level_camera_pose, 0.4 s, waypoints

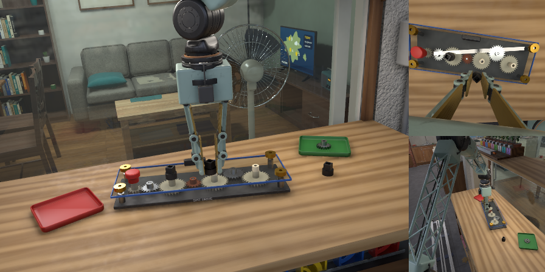R -16 396 836, 0 100 1, 100 0 7, 28. Base. Camera 495, -3 36 93, 100 7 0
R496599459500600501600500507028 B500500500

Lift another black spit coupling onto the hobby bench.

R491602429500600500600500507000
